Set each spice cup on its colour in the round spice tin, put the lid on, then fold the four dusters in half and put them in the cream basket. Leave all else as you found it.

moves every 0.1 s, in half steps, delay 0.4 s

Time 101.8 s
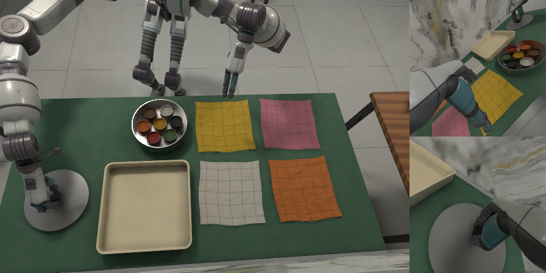C565 R373758304500600500505500400019t521538653i530579655m506575654e339688439 L542712416500600500521500598119t521513652i530370654m506370654e605735501

R500494500
R500486500
R500472500
R502462501
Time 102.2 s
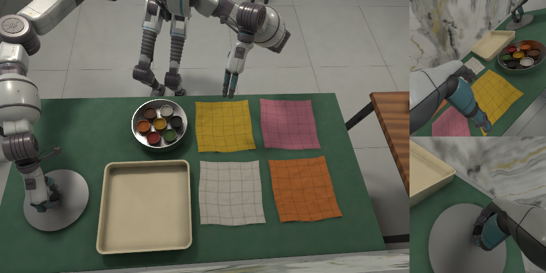C565 R373758304501600500505500400018t521538652i530578655m505574653e339688439 L542712416500600500521500598119t521513652i530370654m506370654e605735501

R502448501t503521494i500483495
R500438500t503524493i500481494m501494498e499466504
R500434500t504527491i500479493m501493497e502464501
R503436502e502470501
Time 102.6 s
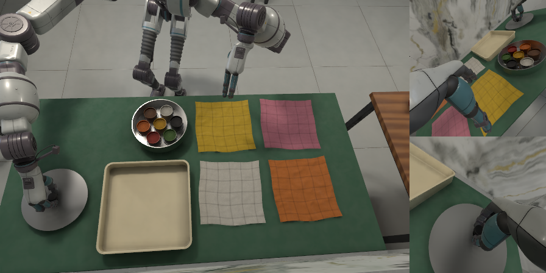C565 R373755304500600500505500400018t521538653i530578655m505573653e339687439 L542712416500600500521500598119t521513652i530370654m506370654e605735501

R508442509e496468505
R516450515
R528460526
R542474534500498500500
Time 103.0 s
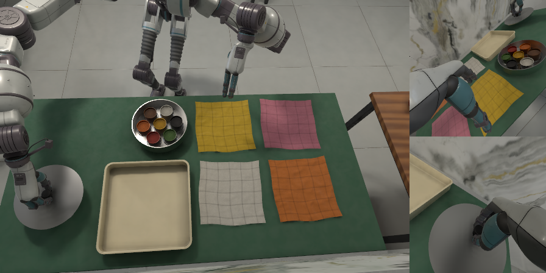C565 R373742304500600500505500400017t521538653i531578655m506573654e339680440 L542712416500600500521500598119t521513652i530370654m506370654e605735501

R553484546
R563494556502498501500e478470519
R568496559e483472515
R571496559500498500500e488474513
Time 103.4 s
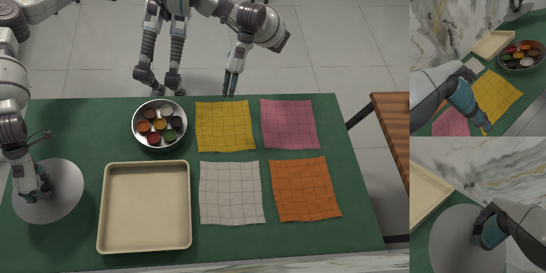C565 R377732308500600500505500400017t521538653i531578655m506573654e337674441 L542712416500600500521500598119t521513652i530370654m506370654e605735501

R569500558501498498500e492476511
R568500559503498500500
R570500561503498500500t506526491i498479492
R571496559
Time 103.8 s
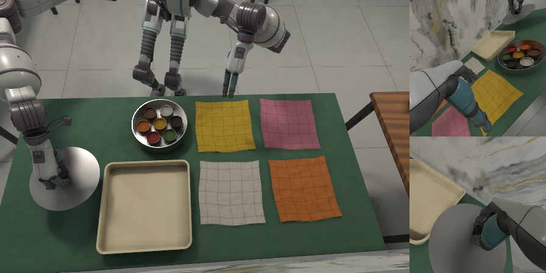C565 R389731318500600500506500400017t521538653i531578655m506573654e332668445 L542712416500600500521500598119t521513652i530370654m506370654e605735501

R570498561500498500500e504484501
R571498559500496500500e510476500
R571500559
R570502561503498500500
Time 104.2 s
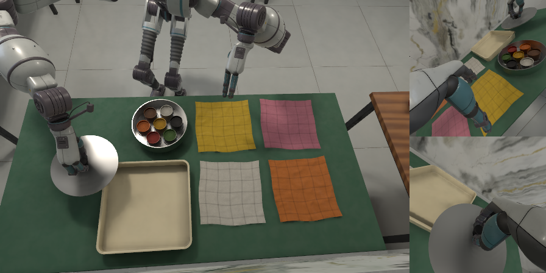C565 R406731333500600500507500400017t521538653i531578655m506573653e331664447 L542712416500600500521500598119t521513652i530370654m506370654e605736501

R568500559
R568498559e519482495
R568498559502498501500e522480494
R571498559502496501500e527484491
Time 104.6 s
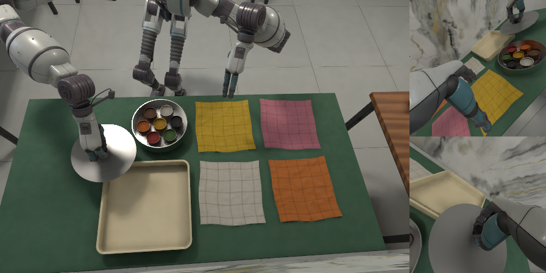C565 R422731345500600499509499400017t522538653i531578655m506573653e332660447 L542712416500600500521500598119t521513652i530370654m506370654e605735501

R571500559e530482490
R568500559e531486489
R568498559500498500500e535488487
R568500559e534486488
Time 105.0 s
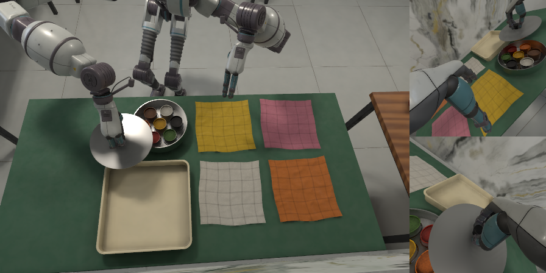C565 R436731358500600500510500401017t522538653i531578655m506573653e336656446 L542712416500600500521500598119t521513652i530370654m506370654e605735501

R568500559501498498500e537486488
R566502555e542486487
R556506548502498501500
R545510540
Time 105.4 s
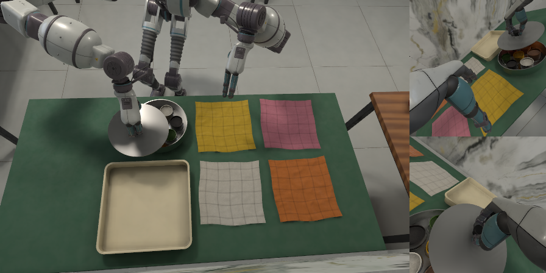C565 R451731371500600499511499401017t522538653i531578655m506573653e343654444 L542712416500600500521500598119t521513652i530370654m506370654e605735501

R531514526
R518520516
R507522508
R503518502
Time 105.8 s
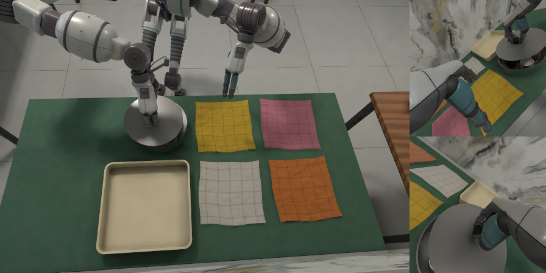C565 R465732382500600500513500401017t522538653i530578655m506572653e352651441 L542712416500600500521500598119t521513652i530370654m506370654e605735501

R500512500
R500506500
R500502500
hold
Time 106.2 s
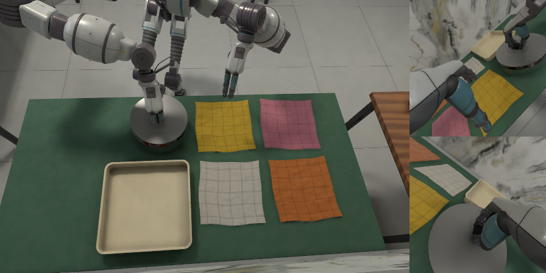C565 R468736385500600500513500401017t522538653i530578655m506572653e355653439 L542712416500600500521500598119t521513652i530370654m506370654e605735501

Rt504526491m500495498
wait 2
R499502502
R499504502500498497500
R497506500501498496500
R496508499502500494500e489508502
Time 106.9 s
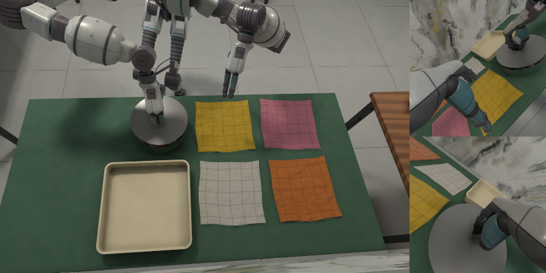C565 R468738385500600500513500401017t522538653i530578655m506573653e355654438 L542712416500600500521500598119t521513652i530370654m506370654e605735501

R497510498500500493500e492508501
R497510498499500494500
R496508499501500496500
R497504500
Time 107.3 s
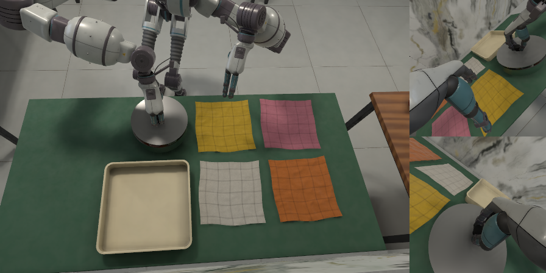C565 R468739385501600500514500401017t522538653i530578655m506573653e354655438 L542712416500600500521500598119t521513652i530370654m506370654e605736501

hold
hold
R500502500
hold
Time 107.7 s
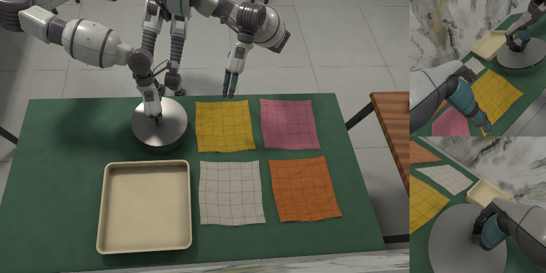C565 R468741385505600501514500401017t522538653i530578655m506573653e352657438 L542712416500600500521500598119t521513652i530370654m506370654e605736501

R500504500
R500506500
R500508500
R500508500
R500506500
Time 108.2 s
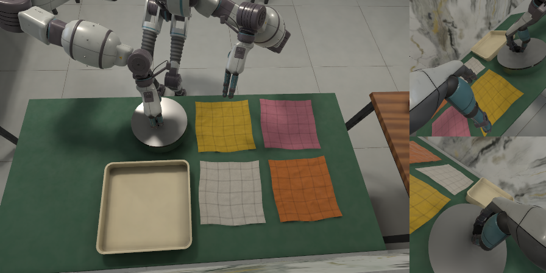C565 R467742385506600501514500401017t522538653i530578655m506573653e351658438 L542712416500600500521500598119t521513652i530370654m506370654e605735501

R500506500
R500506500
R500506500
R500508500
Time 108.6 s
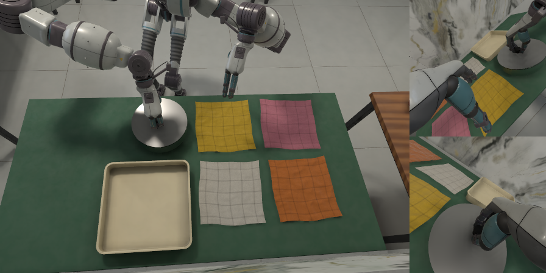C565 R467744385506600501514500401017t522538653i530578655m506573653e351659438 L542712416500600500521500598119t521513652i530370654m506370654e605735501

R500512500
R500514500
hold
hold
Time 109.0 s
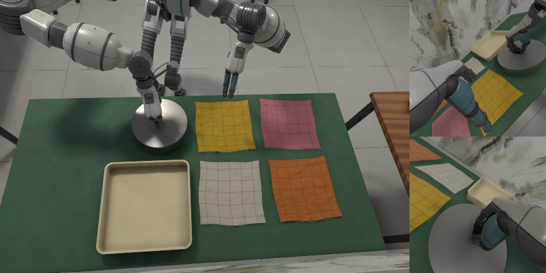C565 R467745385506600501514500401017t522538653i530578655m506572653e351660438 L542712416500600500521500598119t521513652i530370654m506370654e605735501

R499516502
R499518502
R500522500
R500524500
R500526500t502527490i499481493m500494497
R497528500
R497528500
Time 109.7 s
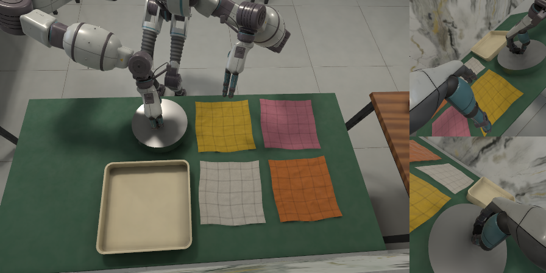C565 R468745385506600501514500401017t522538653i530578654m506572653e351660438 L542712416500600500521500598119t521513652i530370654m506370654e605735501

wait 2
R500526500
R500522500
R498516499e504502498
R497510500e503498500
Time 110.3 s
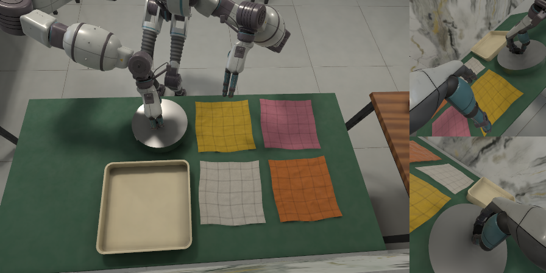C565 R468745385507600500514500401016t522539652i530579654m505572653e351661438 L542712417500600500521500598119t521513652i530370654m506370654e605736501

R499504502e503498500
R499498502e502494501
R500496500e502494501
R500494500e502494501
hold
R500496500
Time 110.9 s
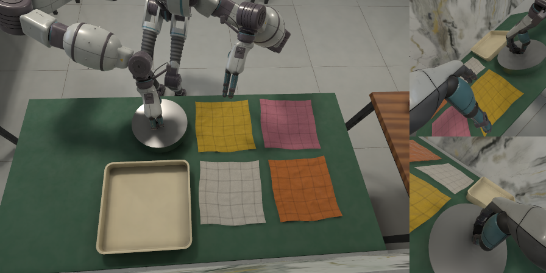C565 R468745385506600501513500401016t522539652i530579654m505572653e351660438 L542712416500600500521500598119t521513652i530370654m506370654e605735501

hold
hold
R500502500
R500508500
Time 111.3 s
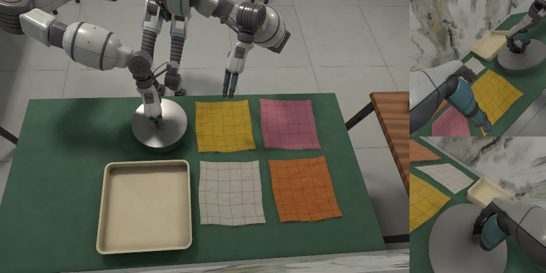C565 R467744385506600501514500401016t521539652i530579654m505572653e352659438 L542712416500600500521500598119t521513652i530370654m506370654e605735501

R500512500
R500516500
R500522500
R500528500
R499530502
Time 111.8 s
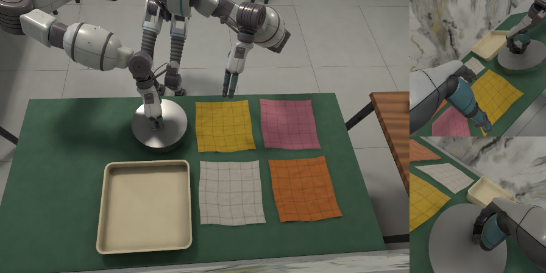C565 R468745385506600501514500401016t521539652i530579654m505572653e352660438 L542712416500600500521500598119t521513652i530370654m506370654e605735501

R499532502
R497530500
R497526500
R499520502
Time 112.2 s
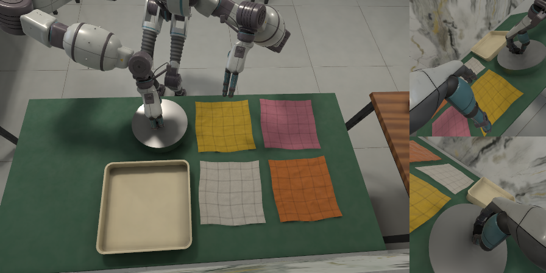C565 R468745385506600500514499401016t521539652i530579654m505572653e352661438 L542712417500600500521500598119t521513652i530370654m506370654e605735501

R499512502e500498500
R499506502e502492501
R499502502
hold
Rt502520494i499485496m501495498
Rt501507499i500495499m500498500
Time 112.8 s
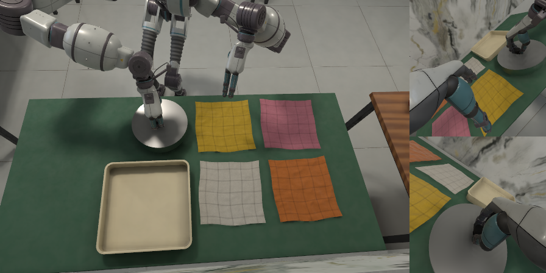C565 R468745385506600501514500401016t521539652i530579654m505572653e351660438 L542712416500600500521500598119t521513652i530370654m506370654e605736501

Rt500499500i500501500m500501500
hold
Ri500501500m500501500
Rt500499500i500501500m500501500
Rt500497500i500503500m500504500
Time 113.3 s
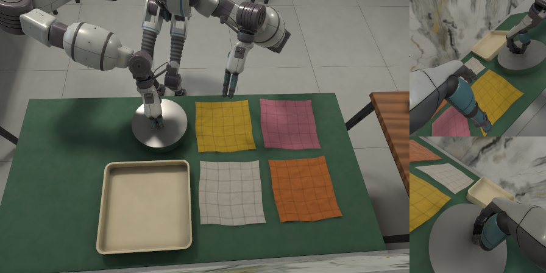C565 R468745385506600501514500401018t521538653i530579654m505572653e352660438 L542712416500600500521500598119t521513652i530370654m506370654e605735501

Rt500493500i500508500m500511500
Rt500487500i499513500m501518500
Rt501483501i499517500m501522501
Rt501483501i499517500m501520501
Rt500495501i499513500m501515501
Rt500501500i500499500m501510501
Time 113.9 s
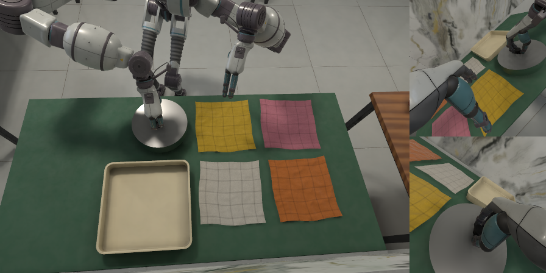C565 R468745385506600501514500401025t521535652i530583654m505577653e352660438 L542712416500600500521500598119t521513652i530370654m506370654e605735501

Rt500505500i501493500
Rt500506499i501498500m500506501
Rt501516498i500495500m499497501
R501504498501500498500t502526495i500489499m499492500
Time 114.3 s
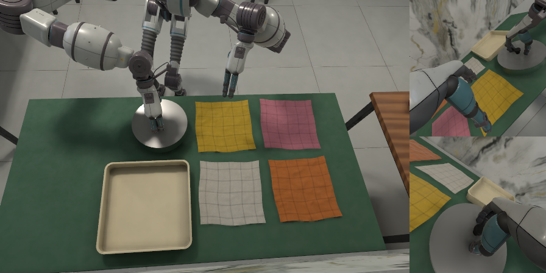C565 R468745385506600501514500401064t522517653i529602654m506599653e352659438 L542712416500600500521500598119t521513652i530370654m506370654e605735501

Rt502527494i499484498m499489499
Rt501513497i500488498m500489499 L500500497
R498498499i500496499m500493500 L497502490
R500488497502500501500t500502500i500501500m500497501 L493502480t500499500i500501500m500502500
